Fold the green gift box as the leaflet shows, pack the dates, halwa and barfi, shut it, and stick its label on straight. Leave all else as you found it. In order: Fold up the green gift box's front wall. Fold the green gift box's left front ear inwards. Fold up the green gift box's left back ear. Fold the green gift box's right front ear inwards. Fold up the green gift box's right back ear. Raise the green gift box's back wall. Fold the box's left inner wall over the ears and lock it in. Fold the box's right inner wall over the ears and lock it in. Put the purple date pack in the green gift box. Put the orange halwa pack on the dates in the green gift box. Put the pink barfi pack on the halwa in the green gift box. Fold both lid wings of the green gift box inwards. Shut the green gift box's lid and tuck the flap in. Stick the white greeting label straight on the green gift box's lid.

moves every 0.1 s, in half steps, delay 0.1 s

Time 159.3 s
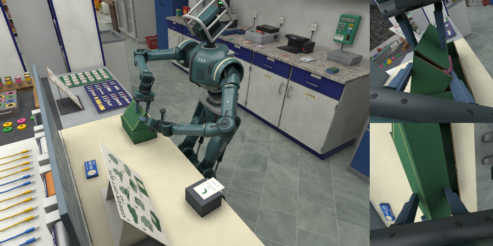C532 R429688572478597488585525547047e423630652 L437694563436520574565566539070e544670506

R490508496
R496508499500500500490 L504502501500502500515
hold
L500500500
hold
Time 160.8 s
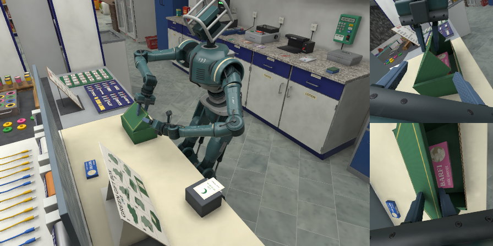C532 R429693572464591481580540544030e423632653 L447691553436520574565566538093e554666503

R507530504487500521500e500510500
R504528504487500521500
R506526506492500517510
R513514507503500494500
R520502511515502473520
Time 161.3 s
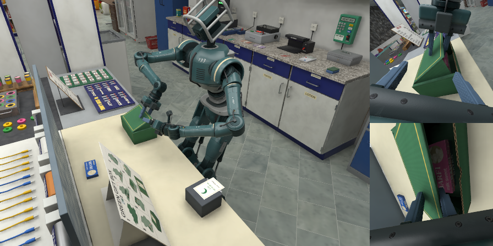C532 R432699573449581472571558539039e423635652 L446691553436519574565566538093e554666503

R518498513521502462500
R517500511523500460515
R518500510523500458500
R517500508521500459515
R517502508518500465500
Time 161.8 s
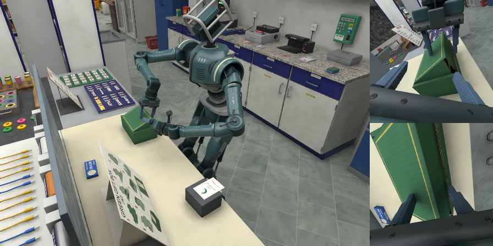C532 R436698576481598490586521546071e423634652 L446691553436520574565566538093e554666503

R517508508515500473500
R513516507511500483500
R508522506507500490500
R506526503503500494500
R504526504
